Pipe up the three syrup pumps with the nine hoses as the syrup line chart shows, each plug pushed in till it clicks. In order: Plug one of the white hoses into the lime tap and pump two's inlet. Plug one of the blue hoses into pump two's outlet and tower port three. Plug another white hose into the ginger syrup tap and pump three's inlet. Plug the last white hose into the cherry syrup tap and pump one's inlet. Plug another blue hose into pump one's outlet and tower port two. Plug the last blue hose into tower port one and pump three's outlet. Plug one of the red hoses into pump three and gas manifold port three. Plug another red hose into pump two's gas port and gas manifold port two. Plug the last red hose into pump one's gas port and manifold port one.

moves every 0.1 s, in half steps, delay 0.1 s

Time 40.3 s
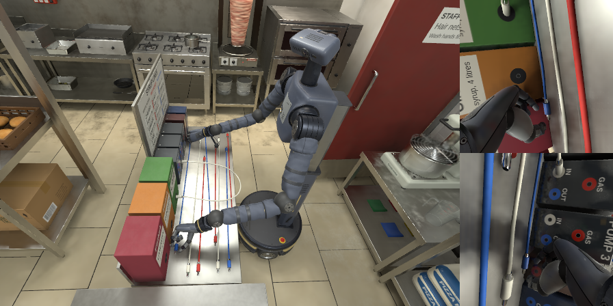C544 R448743531452558565420500440015t515525624i515568626m506543574r490540566l479540559e561701548 L455743348456558431584500446015t515474624i515432625m506457574r490460566l479460559e572699381

R502514487i500501500 L500514513
R502510493500502500500 L499510508500498500500
R503506497497514500500 L501504504503486500500
R507502499495526497500 L505500503506474498500
R507498499495532497500 L507498502506468498500
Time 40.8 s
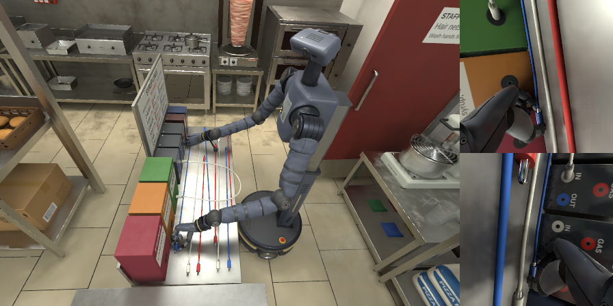C544 R448747528454559567418500443015t515525624i515568625m506543574r490540566l479540559e560701543 L454747350459559430586501449015t515474624i516432625m506457574r490460566l479460559e570701387

R504498499495534497500 L507498502505466496500
R504498499495532497500 L507500502505466496500e464510581
R504498499495532497500 L506500500506466498500e465502564
R503498497493534498500e472486471 L506498500507466499500e465496551
R503498497493534498500e466480482 L504498502506466498500e464492544
